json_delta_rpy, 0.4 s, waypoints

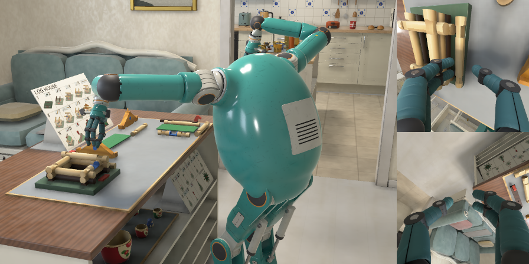R 404 -399 285, 27 -12 -95, 1 99 -12, 32, tips 0 -25 145, 12 24 147, -12 24 147. L 382 505 106, -25 40 -88, 47 -75 -47, 30, tips 0 24 146, 12 -23 147, -12 -23 147. Base. Camera -1111 1311 669, 71 -64 -30, -67 -74 -1

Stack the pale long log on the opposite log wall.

{"right": {"position": {"x": 0.2, "y": 0.0, "z": 0.0}, "thumb": {"thumb_x": 0.0, "thumb_y": 0.1, "thumb_z": 0.0}, "index": {"index_x": 0.0, "index_y": -0.1, "index_z": 0.1}, "middle": {"middle_x": 0.0, "middle_y": -0.1, "middle_z": 0.1}}, "left": {"position": {"x": -21.1, "y": 13.1, "z": -28.4}, "rotation": {"roll": 4.6, "pitch": 2.6, "yaw": 0.5}, "thumb": {"thumb_x": 0.0, "thumb_y": -0.4, "thumb_z": -0.1}, "index": {"index_x": 0.0, "index_y": -0.1, "index_z": -0.1}, "middle": {"middle_x": 0.0, "middle_y": -0.1, "middle_z": 0.0}}}
